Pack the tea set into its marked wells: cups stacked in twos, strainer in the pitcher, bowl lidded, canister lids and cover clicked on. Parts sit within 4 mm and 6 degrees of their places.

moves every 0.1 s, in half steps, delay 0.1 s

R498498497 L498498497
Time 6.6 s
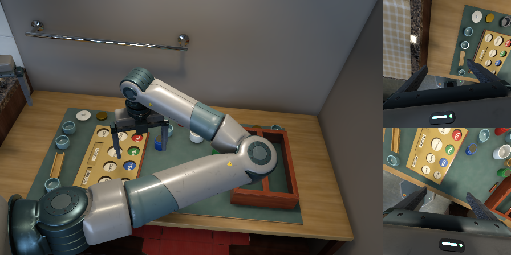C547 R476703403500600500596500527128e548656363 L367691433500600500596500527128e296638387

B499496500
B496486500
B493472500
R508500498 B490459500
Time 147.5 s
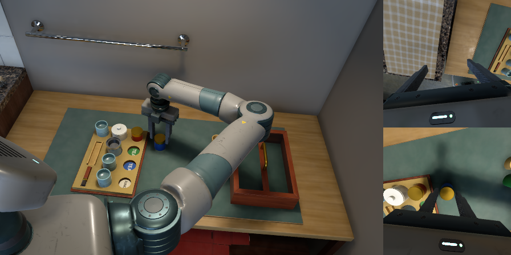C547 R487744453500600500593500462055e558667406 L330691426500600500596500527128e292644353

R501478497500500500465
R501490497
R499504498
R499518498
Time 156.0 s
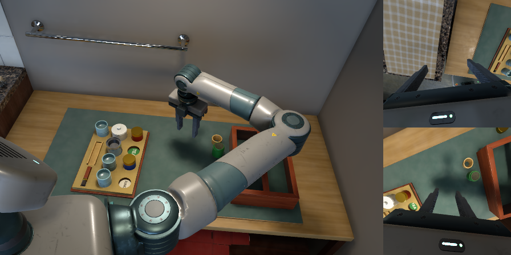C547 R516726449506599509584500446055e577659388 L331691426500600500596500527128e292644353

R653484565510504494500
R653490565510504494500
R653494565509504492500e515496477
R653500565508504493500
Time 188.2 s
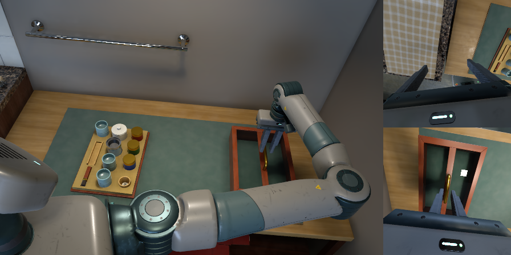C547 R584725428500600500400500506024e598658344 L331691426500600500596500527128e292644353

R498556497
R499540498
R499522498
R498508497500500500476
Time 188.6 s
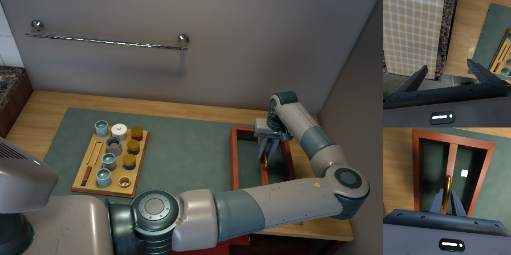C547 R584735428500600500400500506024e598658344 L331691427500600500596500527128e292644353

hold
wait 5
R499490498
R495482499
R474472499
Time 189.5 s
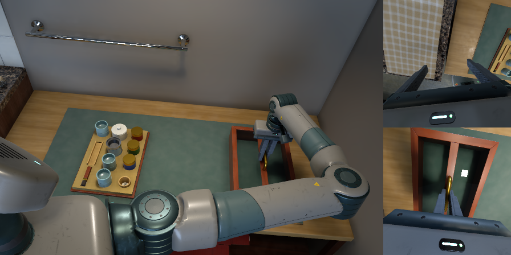C547 R584736428500600500400500506011e598658344 L331691427500600500596500527128e292644353

R449462500
R410456502
R380452501502500499500
R355450502
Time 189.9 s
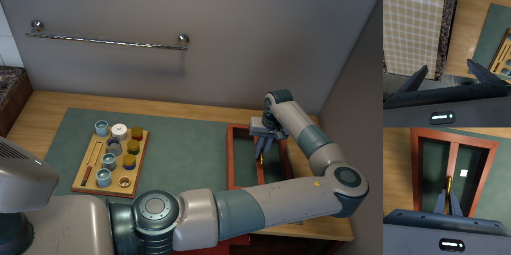C547 R578732428500600500400500507011e597658346 L331691427500600500596500527128e292644353

R343452502
R337454504
R334456503501500502500
R334456503e460498601 Le502504503
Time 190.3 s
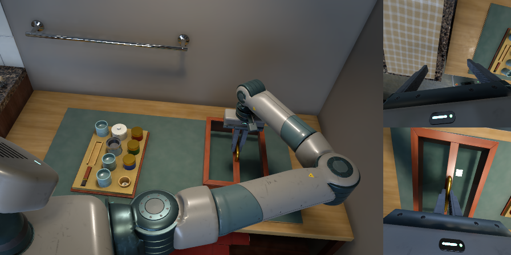C547 R554726429501600500400501507011e595659355 L331691427500600500596500527128e292644353

R333456501e450496608
R333458504e439492617
R333460504500500500500e429488623
R333462504e418488628
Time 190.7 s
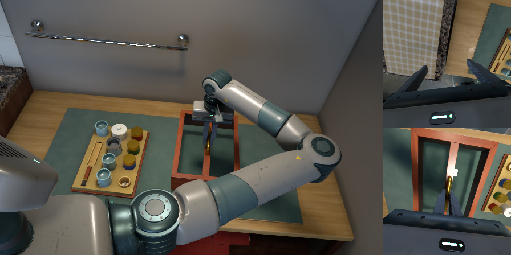C547 R527720430501600500400501508011e588658371 L331691427500600500596500527128e292644353

R333462501e409486626
R333466501e399482623
R333470501 Le503494501
R334474503501500502500e382486614
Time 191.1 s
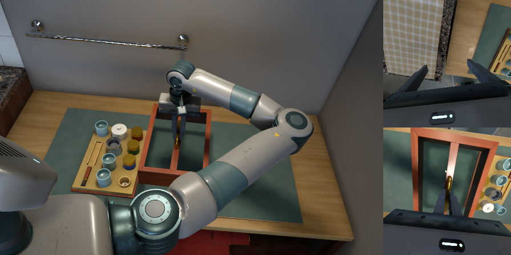C547 R501715431501600500400501509011e575656391 L331691427500600500596500527128e292645353

R333478504e370486610
R333486501e361494603
R334492503e358492594
R340498502e358498582
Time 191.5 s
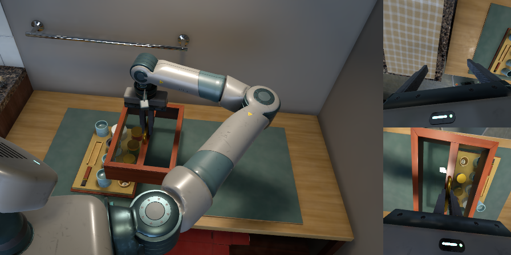C547 R474712432501600500400501509011e555654409 L330691426500600500596500527128e292644353

R354506501e366502568
R381512499500500500500e386504551
R414520500
R449530500
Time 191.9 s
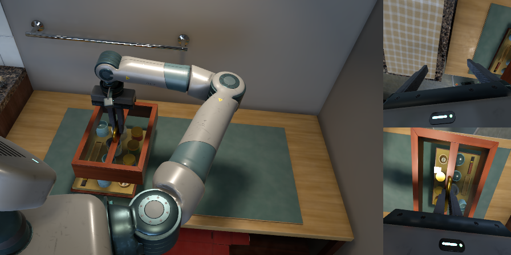C547 R450714433501600500400501509011e534653420 L330691427500600500596500527128e292643353

R477540500
R495542499
R501540497
R502530496
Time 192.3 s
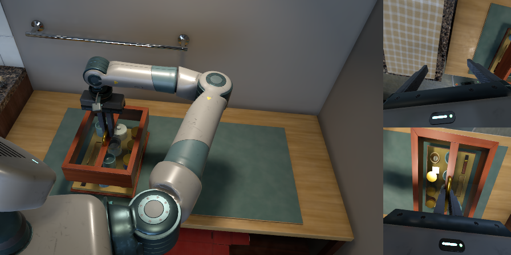C547 R444720433501600500400501509011e528657423 L330691426500600500596500527128e292643353

R501518497
R501508497
hold
hold
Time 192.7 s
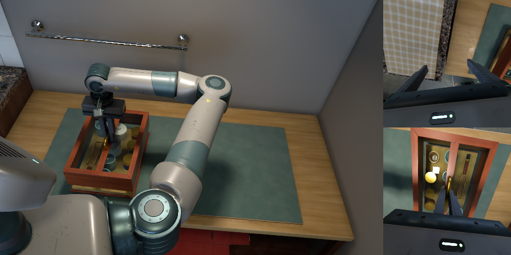C547 R444725433501600500400501509011e528659423 L330691426500600500596500527128e292643353

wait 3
R502494499
R503494498
hold
hold
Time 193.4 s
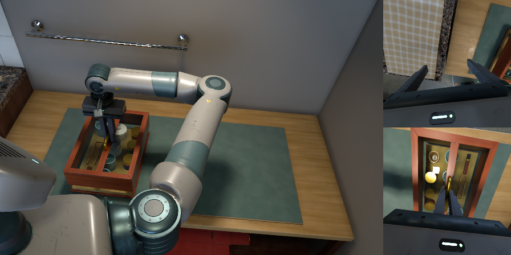C547 R444725433501600500400501509011e528660423 L330691427500600500596500527128e292643353

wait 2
R501502497
R501512497
R501520497
R501520497498500501500
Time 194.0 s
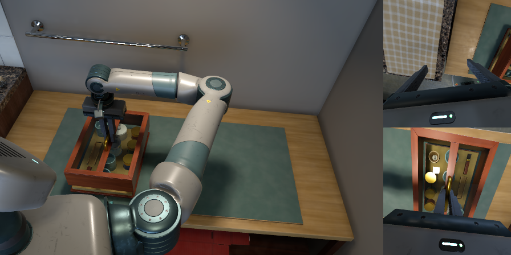C547 R444726433501600500400501509011e528660423 L330691426500600500596500527128e292643353

R501514497
hold
hold
hold
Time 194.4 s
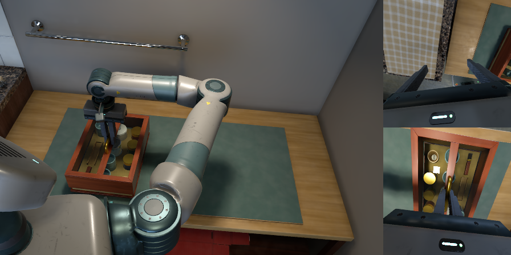C547 R444730433500600499400500509011e528662423 L330691427500600500596500527128e292643353

hold
R499494498
R499496498503500501500
R499504498
R499514498
R501518497
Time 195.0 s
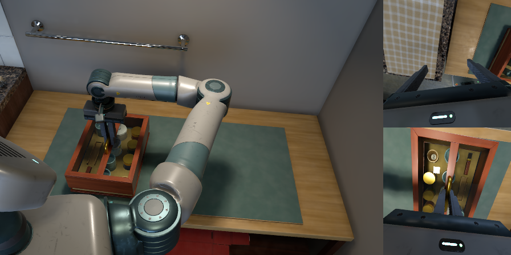C547 R444730433500600500400500509011e528663423 L330691427500600500596500527128e292643353

R501518497
R501510497
R501504497
hold
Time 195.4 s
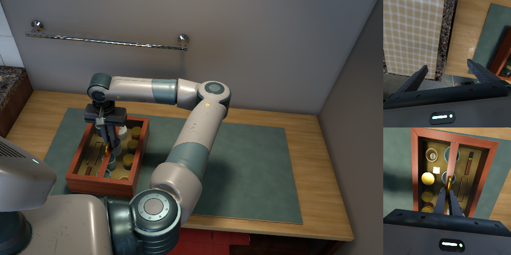C547 R444734433500600500400500509012e528665422 L330691427500600500596500527128e292643353

hold
R501506497
R501518497
R501528497
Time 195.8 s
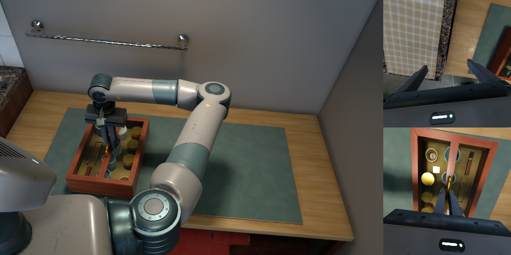C547 R444734433500600500400500509011e528665422 L330691426500600500596500527128e292643353

R501538497
R501538497499500498500
hold
R501518497
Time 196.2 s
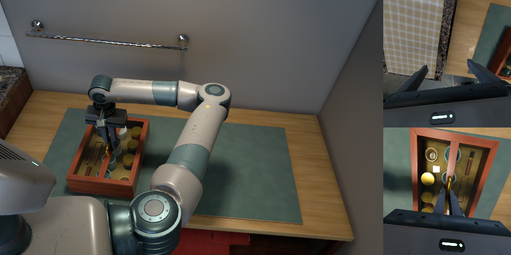C547 R444735433500600501400500509012e528666422 L331691426500600500596500527128e292643353

R501504497
R501494497
R501488497
R498486497
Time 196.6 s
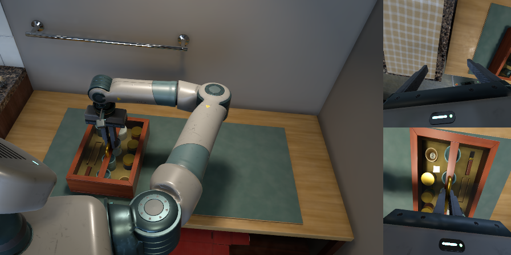C547 R444735433500600501400500509011e528666422 L330691427500600500596500527128e292644353

Re495488503
hold
hold
hold
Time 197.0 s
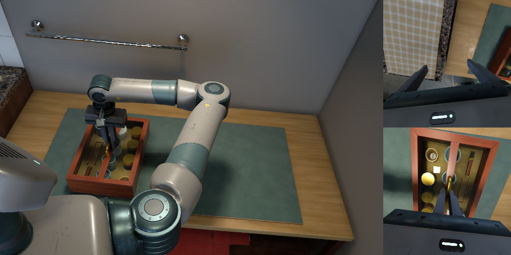C547 R444735433500600500400500509011e528665423 L330691427500600500596500527128e292644353

hold
R499492498500500500530
R499490498
R501478497
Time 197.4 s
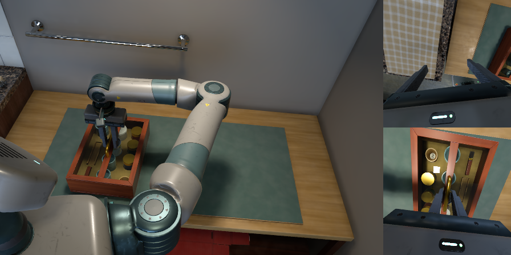C547 R444734433500600500400500509040e528664423 L330691426500600500596500527128e292644353

R501462497
R502432499
R503408493
R512394481
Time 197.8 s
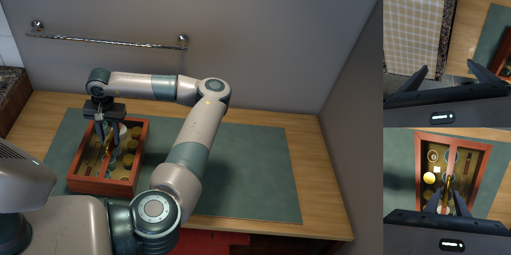C547 R444727433500600500400500509041e528662423 L330691427500600500596500527128e292644353

R521392469
R532402453
R541418443
R542438442e536464483
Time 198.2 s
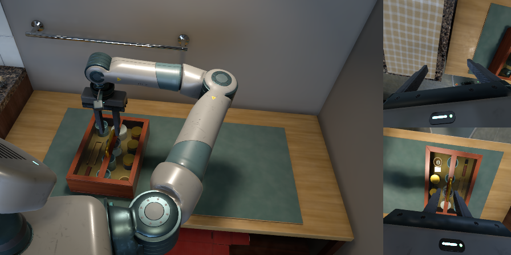C547 R447711428500600500400500509041e530653422 L330691426500600500596500527128e292644353

R536456451e533472485
R525474467
hold
hold
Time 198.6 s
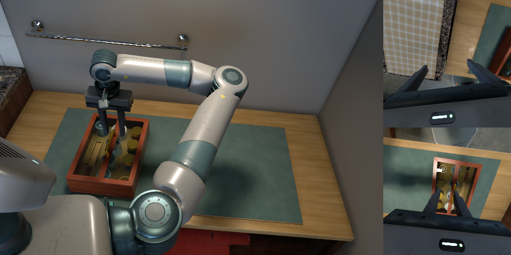C547 R452704421500600500400500509041e536648419 L330691426500600500596500527128e292643353

hold
hold
hold
hold
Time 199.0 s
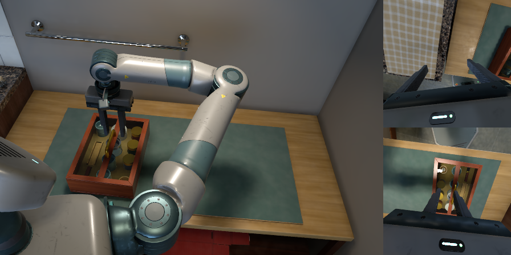C547 R452704421500600500400500509041e536647419 L330691426500600500596500527128e292643353

hold
hold
hold
